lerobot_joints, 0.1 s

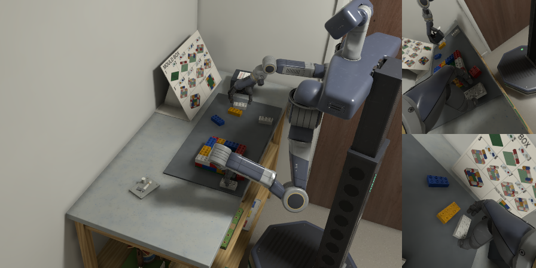R joints 58 53 -86 92 48 -57 8, 539 -196 50, 1 0 -100, 91 41 0, 71, tips 15 4 124, 24 90 125, 6 90 125, -10 40 66, -22 39 60. L joints 107 26 -77 107 67 -111 -83, 296 304 49, 0 0 -100, -23 97 0, 39, tips 15 -20 124, 23 -73 125, 6 -74 126, -10 -40 66, -21 -39 60. Torso joints 604. Base. Camera -300 1441 1269, 43 -66 -62, -83 -56 3
{"right_j1.pos": 57.8, "right_j2.pos": 53.0, "right_j3.pos": -85.6, "right_j4.pos": 91.6, "right_j5.pos": 47.8, "right_j6.pos": -57.5, "right_j7.pos": 8.2, "right_grip.pos": 74, "right_thumb_x.pos": 15.0, "right_thumb_y.pos": 3.6, "right_thumb_z.pos": 124.4, "right_index_x.pos": 24.0, "right_index_y.pos": 89.5, "right_index_z.pos": 124.9, "right_middle_x.pos": 6.4, "right_middle_y.pos": 89.9, "right_middle_z.pos": 125.0, "right_ring_x.pos": -9.9, "right_ring_y.pos": 40.1, "right_ring_z.pos": 65.9, "right_little_x.pos": -21.5, "right_little_y.pos": 39.0, "right_little_z.pos": 59.6, "left_j1.pos": 107.1, "left_j2.pos": 26.2, "left_j3.pos": -76.7, "left_j4.pos": 107.0, "left_j5.pos": 67.2, "left_j6.pos": -111.2, "left_j7.pos": -83.3, "left_grip.pos": 41, "left_thumb_x.pos": 14.9, "left_thumb_y.pos": -20.0, "left_thumb_z.pos": 124.4, "left_index_x.pos": 23.5, "left_index_y.pos": -73.5, "left_index_z.pos": 125.5, "left_middle_x.pos": 6.0, "left_middle_y.pos": -74.3, "left_middle_z.pos": 125.7, "left_ring_x.pos": -9.9, "left_ring_y.pos": -40.2, "left_ring_z.pos": 66.0, "left_little_x.pos": -21.1, "left_little_y.pos": -39.4, "left_little_z.pos": 59.9, "t1.pos": 603.5, "forward.pos": 0.0, "left.pos": 0.0, "turn_left.pos": 0.0}

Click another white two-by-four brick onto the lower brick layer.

{"right_j1.pos": 57.8, "right_j2.pos": 53.0, "right_j3.pos": -85.6, "right_j4.pos": 91.6, "right_j5.pos": 47.8, "right_j6.pos": -57.5, "right_j7.pos": 8.2, "right_grip.pos": 74, "right_thumb_x.pos": 15.4, "right_thumb_y.pos": 3.3, "right_thumb_z.pos": 123.9, "right_index_x.pos": 24.0, "right_index_y.pos": 89.5, "right_index_z.pos": 124.9, "right_middle_x.pos": 6.4, "right_middle_y.pos": 89.9, "right_middle_z.pos": 125.1, "right_ring_x.pos": -10.0, "right_ring_y.pos": 40.1, "right_ring_z.pos": 66.0, "right_little_x.pos": -21.3, "right_little_y.pos": 39.1, "right_little_z.pos": 59.7, "left_j1.pos": 107.3, "left_j2.pos": 26.0, "left_j3.pos": -77.1, "left_j4.pos": 106.5, "left_j5.pos": 66.7, "left_j6.pos": -110.8, "left_j7.pos": -83.8, "left_grip.pos": 41, "left_thumb_x.pos": 14.9, "left_thumb_y.pos": -19.7, "left_thumb_z.pos": 124.4, "left_index_x.pos": 23.4, "left_index_y.pos": -73.6, "left_index_z.pos": 125.4, "left_middle_x.pos": 5.9, "left_middle_y.pos": -74.2, "left_middle_z.pos": 125.8, "left_ring_x.pos": -10.0, "left_ring_y.pos": -40.3, "left_ring_z.pos": 65.7, "left_little_x.pos": -20.8, "left_little_y.pos": -39.5, "left_little_z.pos": 60.1, "t1.pos": 603.5, "forward.pos": 0.0, "left.pos": 0.0, "turn_left.pos": 0.0}
